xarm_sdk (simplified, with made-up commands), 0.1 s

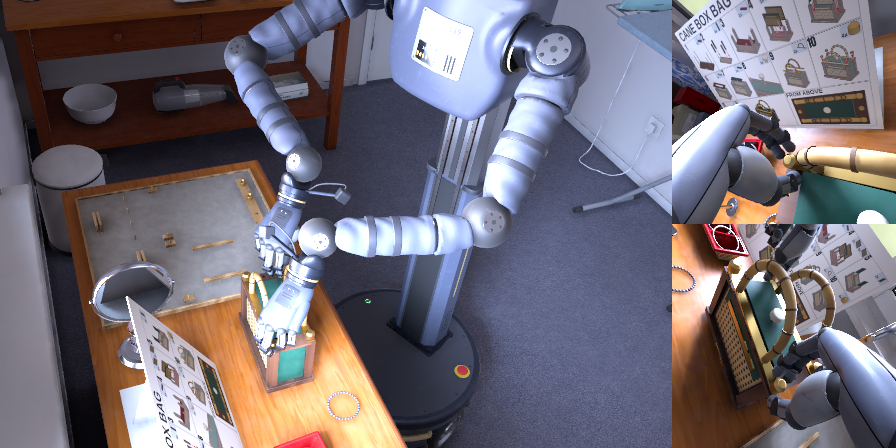R 503 -39 148, 0 0 -100, 96 29 0, 21, tips 15 29 124, 24 65 126, 6 65 125, -10 40 66, -21 38 59. L 649 97 149, 0 0 -100, -98 -20 0, 21, tips 15 -29 124, 24 -65 125, 7 -65 125, -10 -40 66, -21 -40 58. Base. Camera 1247 684 1202, -58 -46 -67, -68 73 9
right.set_servo_cartesian([503.2, -38.7, 147.6, -179.8, 0.0, 106.8])
right.set_gripper_position(183)
right.move_thumb(14.9, 29.0, 124.3)
right.move_index(23.8, 64.6, 125.7)
right.move_middle(6.5, 64.8, 125.0)
right.move_ring(-9.9, 40.4, 66.0)
right.move_little(-21.4, 38.5, 59.3)
left.set_servo_cartesian([649.2, 97.0, 148.6, -179.9, 0.1, -78.2])
left.set_gripper_position(186)
left.move_thumb(15.0, -28.8, 124.1)
left.move_index(23.9, -64.8, 125.2)
left.move_middle(6.6, -64.9, 125.4)
left.move_ring(-9.8, -39.9, 65.9)
left.move_little(-21.3, -40.0, 58.2)
base.move(0.0, 0.0, 0.0)

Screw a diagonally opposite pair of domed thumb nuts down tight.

right.set_servo_cartesian([503.7, -39.7, 147.6, -179.8, -0.1, 106.7])
right.set_gripper_position(161)
right.move_thumb(14.9, 31.4, 124.3)
right.move_index(23.8, 61.5, 125.2)
right.move_middle(6.5, 62.8, 125.0)
right.move_ring(-9.9, 40.1, 65.7)
right.move_little(-21.2, 38.5, 59.3)
left.set_servo_cartesian([649.1, 96.0, 147.9, -180.0, 0.2, -78.3])
left.set_gripper_position(168)
left.move_thumb(14.7, -30.6, 124.1)
left.move_index(23.9, -62.3, 125.2)
left.move_middle(6.6, -62.3, 125.4)
left.move_little(-21.4, -39.0, 59.2)
